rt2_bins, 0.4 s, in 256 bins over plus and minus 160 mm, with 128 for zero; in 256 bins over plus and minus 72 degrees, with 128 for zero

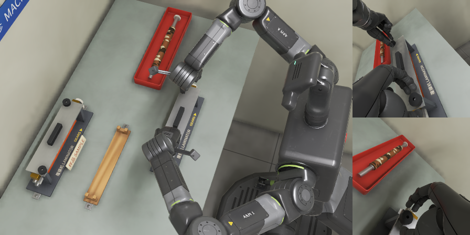R 487 -126 124, 0 0 -100, 10 -99 0, 35, tips 15 21 124, 24 72 125, 6 72 125, -10 41 65, -21 39 59. L 443 135 124, -1 1 -100, -10 99 1, 36, tips 14 -21 125, 24 -72 125, 6 -72 126, -10 -41 65, -21 -39 60. Base. Camera 219 784 1456, 16 -49 -85, -95 -33 1

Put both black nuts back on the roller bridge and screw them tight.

0 127 128 127 129 128 182 160 128 128 128 128 128 128 128 128 128 128 127 129 128 128 128 129 127 128 129 128 181 160 128 128 128 128 128 128 128 128 128 128 128 128 128 128 128 128 128 128
